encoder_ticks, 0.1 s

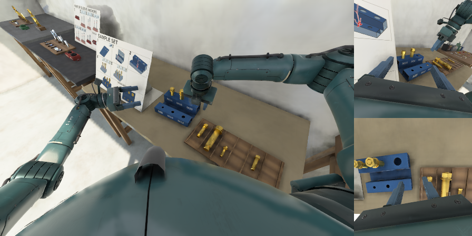R joints 87 38 -96 109 69 -86 106, 473 -159 129, 26 -14 -96, -55 -84 -3, 48. L joints 37 22 -23 59 -62 74 -89, 571 106 130, 15 -99 -6, -99 -15 0, 98. Torso joints 403. Base. Head -9 52. Camera 104 -11 524, 61 -9 -78, -15 -99 0
3043,2484,953,3292,2830,1065,3259,48,2474,2299,1782,2723,1337,2892,1036,98,403,0,0,2048,1951,2634

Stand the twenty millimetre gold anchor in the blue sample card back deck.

3028,2533,985,3287,2925,1073,3221,48,2474,2299,1782,2723,1337,2891,1036,98,403,0,0,2048,1953,2633
